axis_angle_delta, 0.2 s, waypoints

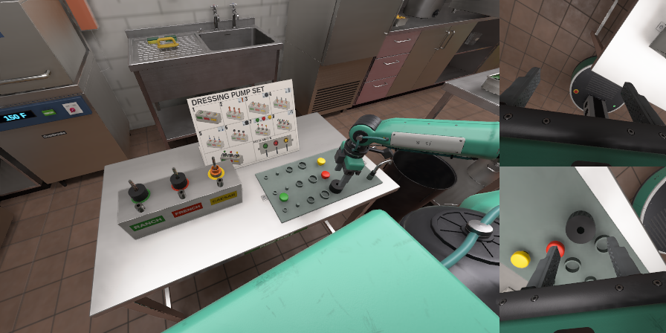R 378 -539 83, 1 1 -100, -83 56 0, 64. L 449 391 276, 0 0 -100, 26 -97 0, 110. Base. Head -27 48. Camera 123 -36 648, 59 -30 -75, -46 -89 0

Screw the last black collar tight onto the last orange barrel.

right position: -0.3 -0.9 -1.8; rotation: -0.03 -0.09 1.00 5.0
left position: 0.0 0.0 0.0
base: 0.0 0.0 0.0
head: 0.1 0.0
